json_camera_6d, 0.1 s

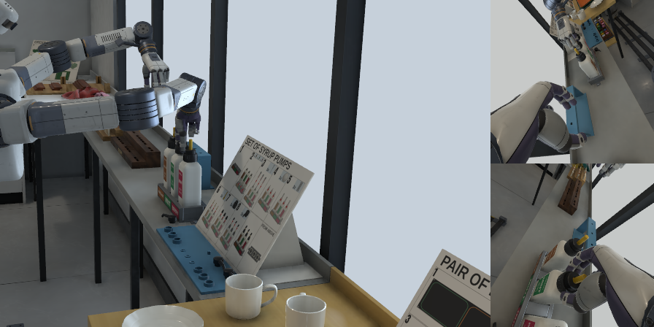R -192 -51 2023, -4 97 25, -15 -25 96, 33, tips 14 22 124, 24 70 125, 6 70 125, -10 42 56, -22 41 51. L -328 -252 2350, -4 97 25, -58 -22 79, 52, tips 15 -13 124, 23 -81 126, 6 -81 125, -10 -40 66, -21 -39 59. Base. Camera 659, 4 -97 -25
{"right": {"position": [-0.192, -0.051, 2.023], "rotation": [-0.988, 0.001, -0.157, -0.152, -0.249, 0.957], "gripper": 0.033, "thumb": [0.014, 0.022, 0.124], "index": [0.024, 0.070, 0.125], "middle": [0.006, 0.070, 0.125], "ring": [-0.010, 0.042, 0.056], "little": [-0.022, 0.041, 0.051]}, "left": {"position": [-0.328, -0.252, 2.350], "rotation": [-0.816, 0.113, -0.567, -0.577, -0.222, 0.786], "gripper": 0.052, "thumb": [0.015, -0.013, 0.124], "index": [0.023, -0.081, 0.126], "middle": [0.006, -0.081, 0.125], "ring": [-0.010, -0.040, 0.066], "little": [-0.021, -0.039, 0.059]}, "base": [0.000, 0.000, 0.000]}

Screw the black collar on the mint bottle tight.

{"right": {"position": [-0.192, -0.050, 2.024], "rotation": [-0.972, -0.095, 0.215, 0.232, -0.230, 0.945], "gripper": 0.018, "thumb": [0.017, 0.048, 0.117], "index": [0.022, 0.058, 0.122], "middle": [0.006, 0.059, 0.121], "ring": [-0.010, 0.042, 0.056], "little": [-0.021, 0.041, 0.051]}, "left": {"position": [-0.327, -0.252, 2.350], "rotation": [-0.816, 0.112, -0.567, -0.577, -0.223, 0.786], "gripper": 0.052, "thumb": [0.015, -0.013, 0.124], "index": [0.023, -0.080, 0.126], "middle": [0.005, -0.081, 0.125], "ring": [-0.010, -0.040, 0.065], "little": [-0.021, -0.040, 0.059]}, "base": [0.000, 0.000, 0.000]}
